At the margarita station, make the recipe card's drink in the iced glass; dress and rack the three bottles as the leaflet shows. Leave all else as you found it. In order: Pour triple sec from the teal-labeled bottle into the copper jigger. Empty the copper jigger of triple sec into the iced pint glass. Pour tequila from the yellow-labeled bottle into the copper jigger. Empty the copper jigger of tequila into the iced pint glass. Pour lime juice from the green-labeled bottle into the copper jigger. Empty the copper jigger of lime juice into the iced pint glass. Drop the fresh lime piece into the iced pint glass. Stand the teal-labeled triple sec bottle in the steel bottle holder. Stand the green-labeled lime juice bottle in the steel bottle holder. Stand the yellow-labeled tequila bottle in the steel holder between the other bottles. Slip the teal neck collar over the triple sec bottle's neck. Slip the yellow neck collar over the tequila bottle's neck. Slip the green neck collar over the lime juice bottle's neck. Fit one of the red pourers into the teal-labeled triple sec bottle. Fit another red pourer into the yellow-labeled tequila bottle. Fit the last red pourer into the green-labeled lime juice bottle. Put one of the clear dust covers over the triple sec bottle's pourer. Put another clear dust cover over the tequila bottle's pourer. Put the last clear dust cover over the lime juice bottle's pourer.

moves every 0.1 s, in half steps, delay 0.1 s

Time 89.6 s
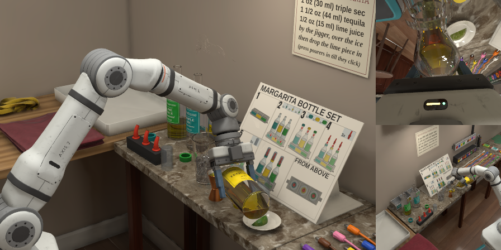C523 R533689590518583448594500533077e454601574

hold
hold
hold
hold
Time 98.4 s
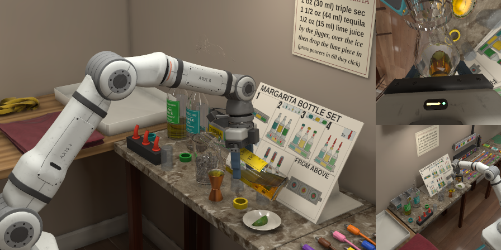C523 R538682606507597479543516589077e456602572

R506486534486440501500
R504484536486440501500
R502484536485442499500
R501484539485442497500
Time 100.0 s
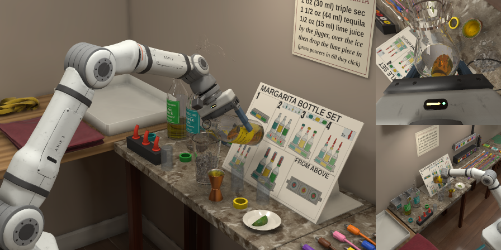C523 R536669641557580483423560523077e443600585

R490478554476446485500
R490478554476446485500
R490480554476448485500
R490482554474448483500
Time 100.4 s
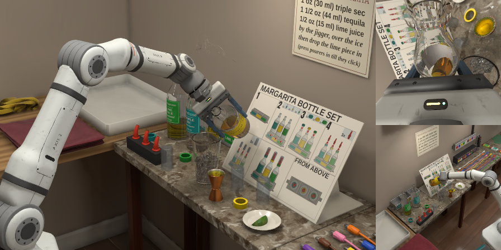C523 R535666651568573492427567486077e439598586

R492488555474450483500
R492492555472450484500
R492498557472450484500
R492502557469452482500
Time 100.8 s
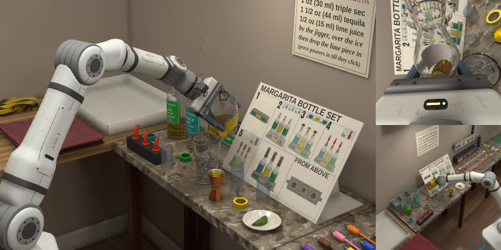C523 R533664663577564506449566444077e436599588

R494506557469452482500
R492510557469452480500
R494514557467454481500
R494516557467454481500
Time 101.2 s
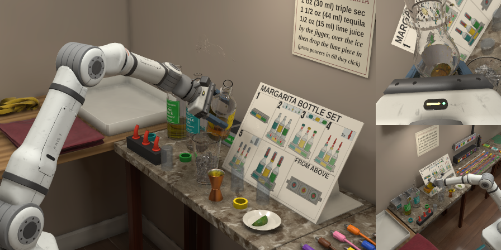C523 R532666675580557519481554418077e436601592

R494522557465456481500
R496524554467456481500
R496528554465456479500
R496528556465456479500
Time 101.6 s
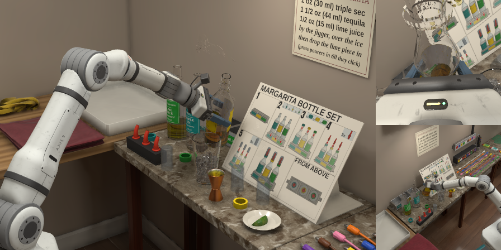C523 R531671687580552530515531406077e438606597

R496528554465458481500
R495530550469460482500
R495538534478470486500
R496546519488482492500
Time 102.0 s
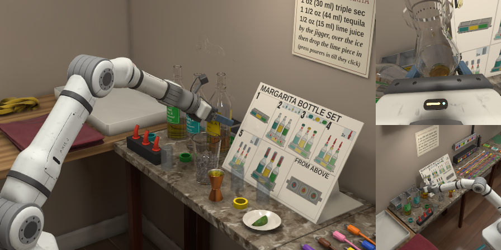C523 R531677697577550539541507409077e440612602

R497540507493494497500
R498526500
R497510497500500500500
R497502497
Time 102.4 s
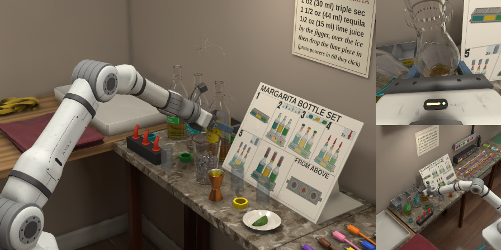C523 R531686700576550542549499413077e442616605

hold
hold
R500500498500500500518
hold
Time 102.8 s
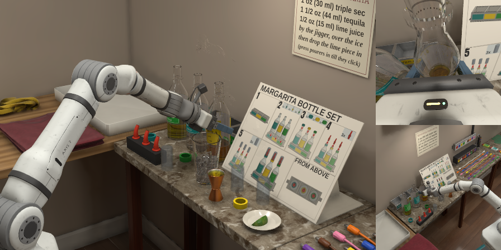C523 R531686700576550542549500413077e442616605

hold
hold
hold
hold
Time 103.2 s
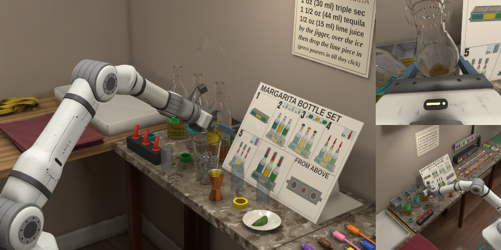C523 R531686700576550542549500413095e442616605

hold
hold
hold
R488488494
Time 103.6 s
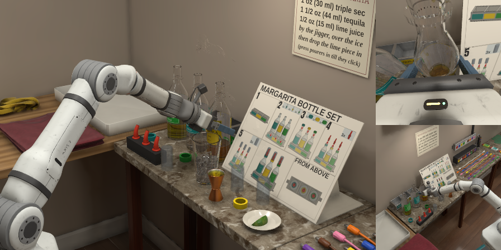C523 R531686700576550542549500413095e442616605

R474474485
R453452474
R439440465500500500460
R429436450500502500460
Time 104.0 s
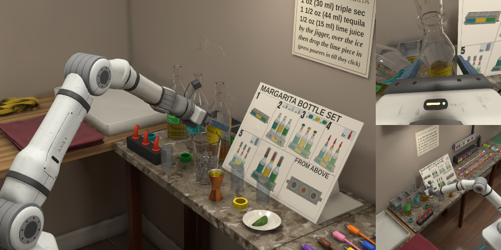C523 R524680696576550542549500413095e439610602

R429442432498506500460
R438464409494512501466
R450486388492516500500
R458504378491518498500
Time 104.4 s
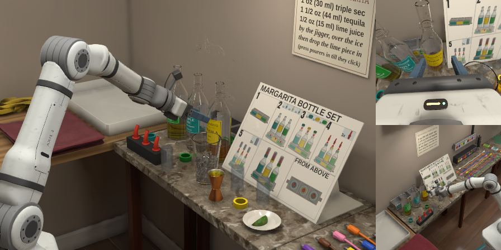C523 R512671684577550539546499411066e428597590

R460512376491518498500
R464530379492518500500
R473548381493520504500
R487568388497522507500
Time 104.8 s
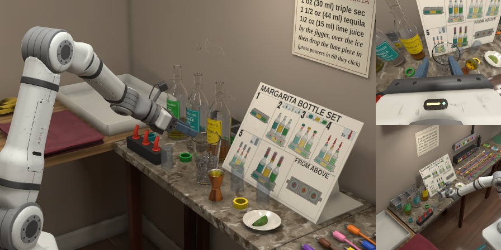C523 R503674656582551525533493406050e421588578

R499578396502524510500
R514580407505528511500
R525572419506528509500
R525554439507524505500
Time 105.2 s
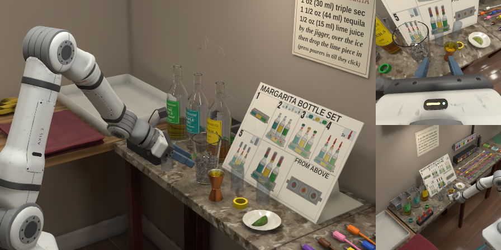C523 R503689636582556512517497402050e422587576

R520536461505516503500
R510516481502508502500
hold
hold
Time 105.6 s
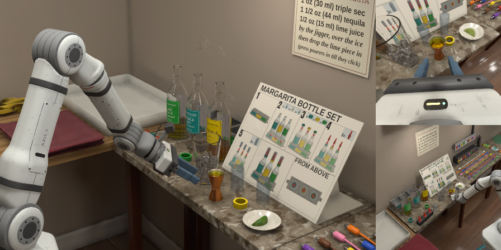C523 R507696629582557506508500400050e427590578

hold
R513508501
R527518502
R544530502
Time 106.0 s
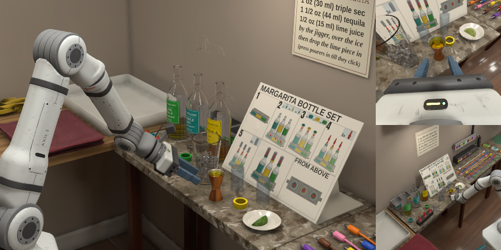C523 R508697629582557506508500400050e427590578

R550536505
R552538505
R552536505
R544530502
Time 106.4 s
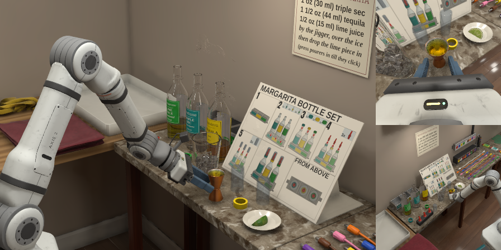C523 R518704630582558506508500400050e435595583

R531522501
R516512500
hold
hold
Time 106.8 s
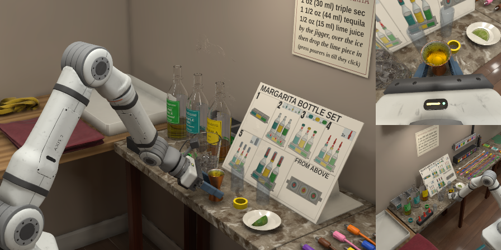C523 R524708630582558506508500400050e441599586

R498498500500500500497
R500498500500500500496
hold
R500500500500500500497
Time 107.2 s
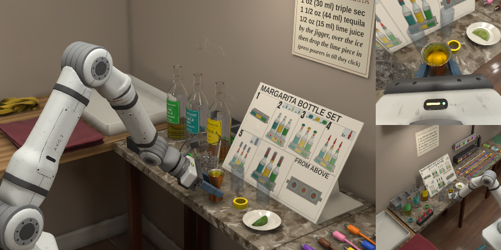C523 R524708630582558506508500400046e441599586

hold
R500500500500500500497
hold
R500500500500500500497
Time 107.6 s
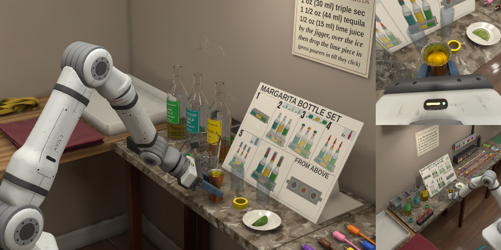C523 R524708630582558506508500400040e441599586

hold
R500500500500500500497
hold
R500500498500500500497
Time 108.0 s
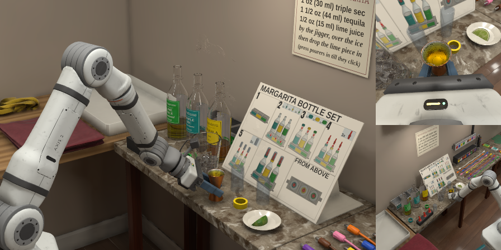C523 R524708630582558506508500400034e441599586

hold
R498500500500500500497
hold
R500500500
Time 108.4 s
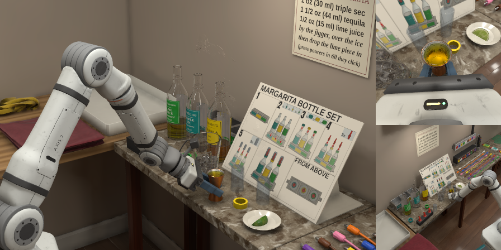C523 R524708630582557506508500400031e441599586

R500500500500500500496
R500500500500500500508
hold
hold
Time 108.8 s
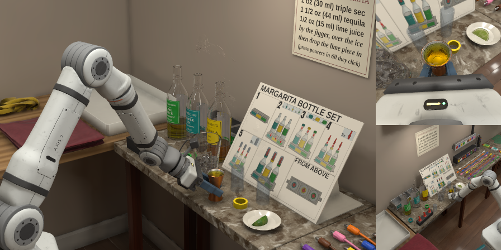C523 R524708630582557506508500400030e441599586

hold
hold
hold
hold
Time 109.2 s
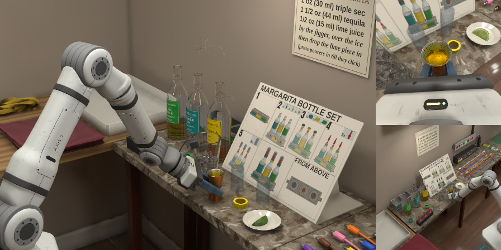C523 R524708630582557506508500400031e441599586

hold
hold
R500492500
R500480500
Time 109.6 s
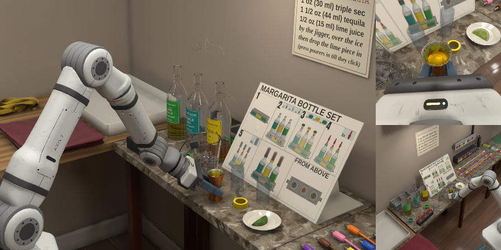C523 R524708630582557506508500400031e441599586

R498462500
R494450501
R488440503
R484432504500502500500
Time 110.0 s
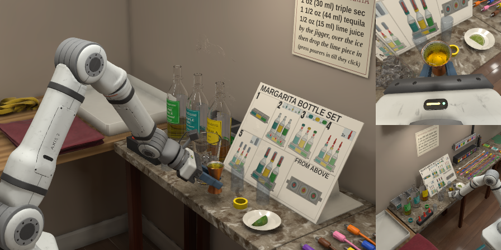C523 R523700631582557506508500400031e438596583

R483424508500506500500
R482418512500508500500
R481416517500504500500
R481418517500498500500
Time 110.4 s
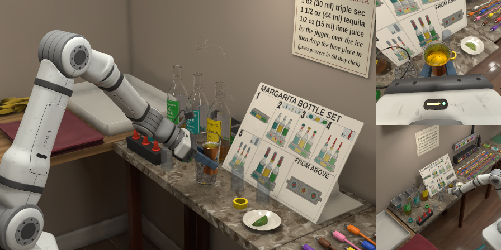C523 R520687632582557504504500400031e431590577

R485430516500496500500
R487444517500496500500
R490458521500496500500
R493468522
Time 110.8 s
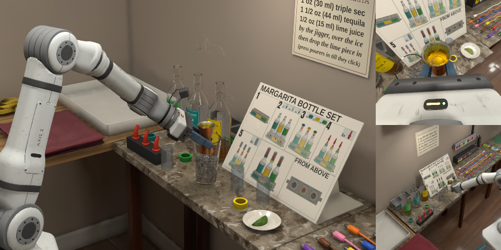C523 R517673635582558505506500400031e424586571

R496476530
R496482538
R497492542
R498498537
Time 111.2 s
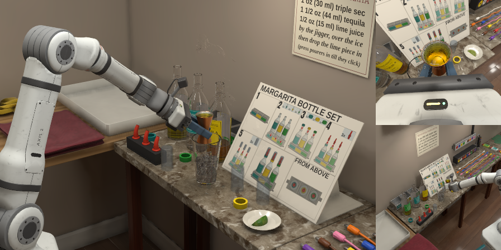C523 R516667642581558506507500400031e423586572

R501502533
R499502525
R500502518
R501500512
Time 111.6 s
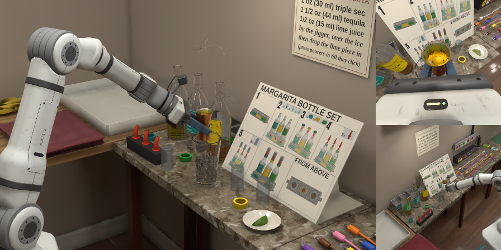C523 R516668648581558506507500400031e425589577

hold
hold
R498498500
hold
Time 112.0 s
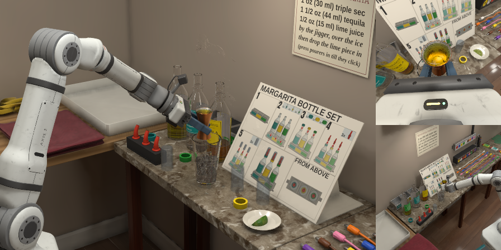C523 R516668649582558506507500400031e425589578

hold
hold
hold
R500500500
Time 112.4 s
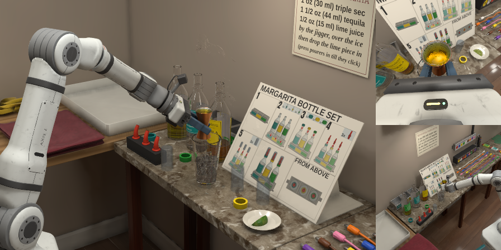C523 R516667650582558506507500400031e425589578

R500500498496500501500
R501500496490500500500
R500498492484500500500
R500498490477500499500
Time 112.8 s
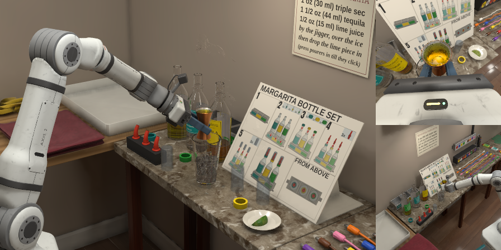C523 R516668649581558503507495400031e425589578

R499498488475500498500
R501500487473500498500
R501498487473500498500
R501496487473500498500
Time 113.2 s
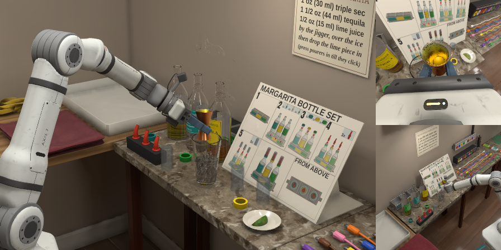C523 R516667647582557493507477403031e426591581

R501498487473500498500
R501498487473500498500
R500500490473500498500
R500504490473500498500
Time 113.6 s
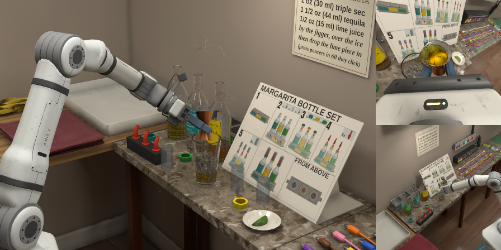C523 R516667644583554483507461408031e427592584

R500506490473500498500
R500506492473500498500
R500506492470500496500
R500506492467500497500
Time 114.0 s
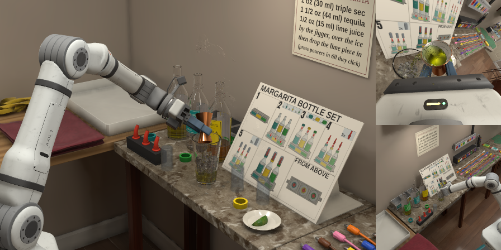C523 R516668642583548474506444417031e428595588

R502506489462500496500
R500502492462500496500
R501498494462500496500
R499492494463500498500
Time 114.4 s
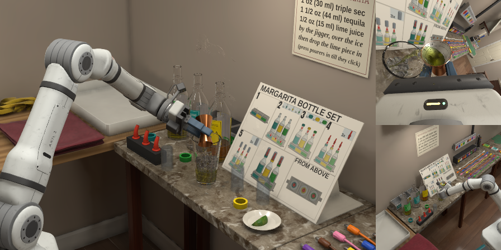C523 R517669641585537461504423436030e430599593

R499490494461500499500
R499488496462500496500
R500488498462500496500
R502486500460500497500
